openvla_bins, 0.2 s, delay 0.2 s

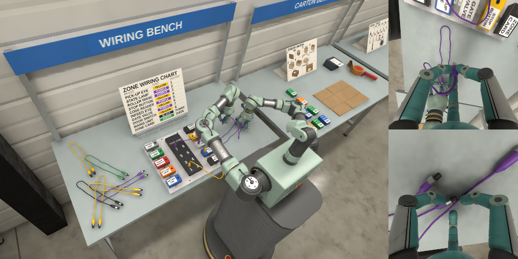R 357 -33 1775, -9 63 77, 97 24 -9, 29, tips 0 -23 133, 20 11 132, -20 11 132. L 188 -59 1554, -9 63 77, -98 -18 3, 8, tips 0 15 146, 9 -5 146, -10 -5 146. Base. Camera 1332, 9 -63 -77

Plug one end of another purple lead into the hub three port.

128 130 130 128 128 128 53 128 128 128 128 128 128 128 128 128 128 128 128 128 128 128 0 128 128 128 128 128 128 128 128 128 128 128 128
